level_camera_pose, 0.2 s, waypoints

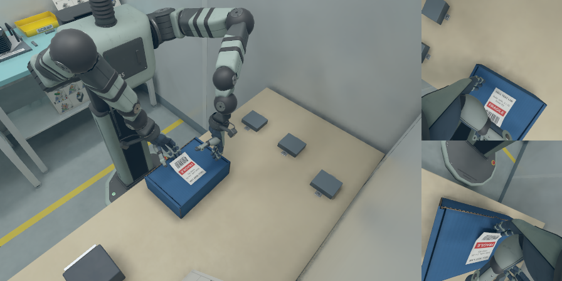R -126 784 569, 50 63 -60, 18 60 78, 81, tips 13 -16 100, 17 94 102, 3 95 102, -11 96 99. L -7 737 554, -64 57 -51, -45 -82 -36, 81, tips 13 31 89, 18 -110 90, 3 -111 91, -10 -111 88. Base. Camera 1710, 1 76 65, 100 -2 0
R469696392550563440518560578081t500500500i500500500m500500500r500500500 L498684388436557449455418464081t500500500i500500500m500500500r500500500 B500500500

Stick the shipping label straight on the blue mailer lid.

R469696392550563440518560578080t500499500i501502498 Lm499500500
